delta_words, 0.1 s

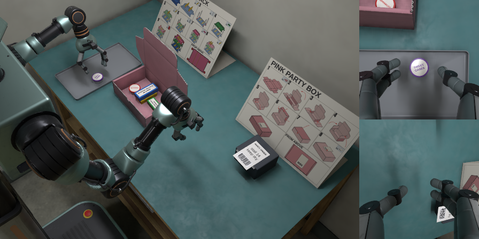R 35 1064 782, 19 96 22, 74 -29 60, 40, tips 0 -29 145, 12 28 146, -12 28 146. L -369 1140 1192, 21 94 -26, -79 1 -61, 66, tips 0 42 145, 12 -41 147, -12 -41 147. Base. Camera 1231, 0 79 62, 100 0 0

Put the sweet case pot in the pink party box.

R right 0 open 1t500500500i500500500m500500500 L left 1 down 5 open 1t500500500i500500500m500500500 B500500500
